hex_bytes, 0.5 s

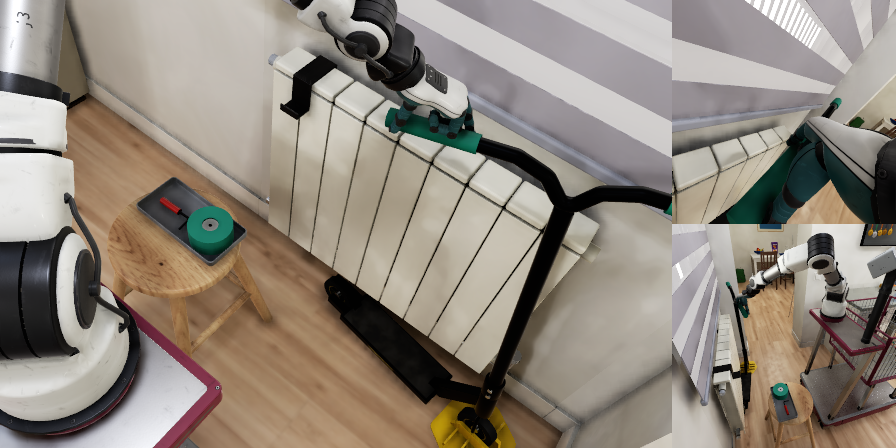R 226 612 644, 12 99 10, 99 -11 -11, 73, tips 13 -13 122, 17 106 124, 6 44 74, -10 40 66. Camera 1537, 9 80 59, 99 -12 0

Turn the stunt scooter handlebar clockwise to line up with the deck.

9E48BD85F7637FEA436558208148067F87DE808800800800800800800
